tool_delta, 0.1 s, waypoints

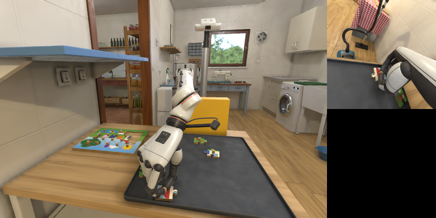R -4 364 399, -3 100 -4, -64 -5 -76, 0, tips 25 52 154, 26 79 156, 9 62 91, -14 59 81, -31 59 73. Base. Camera 377, 0 26 97, 100 1 0

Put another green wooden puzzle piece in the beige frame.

R497498479500500500500t501506498i501495497m500500499r500500500l500500499 B500500500
